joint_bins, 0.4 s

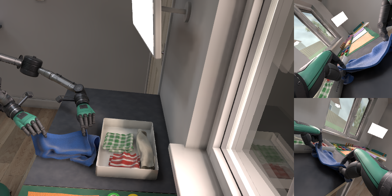R joints 112 8 -127 117 41 -115 166, 486 -65 74, 61 -14 -78, 53 -66 53, 0, tips 15 40 123, 19 55 124, 7 45 63, -10 43 56, -22 42 51. L joints 77 27 -73 65 130 -38 -74, 651 -26 76, 22 -49 -84, -22 82 -53, 0, tips 9 -39 123, 16 -53 124, 7 -45 63, -10 -43 56, -22 -42 51. Torso joints 185. Base. Camera 797 -1095 808, 9 89 -44, 99 -4 13

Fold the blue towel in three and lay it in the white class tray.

124 112 123 116 133 127 135 1 128 128 128 128 128 128 128 128 128 128 128 128 128 128 128 118 132 135 127 134 125 114 0 128 128 128 128 128 128 128 128 128 128 128 128 128 128 128 128 128 128 128
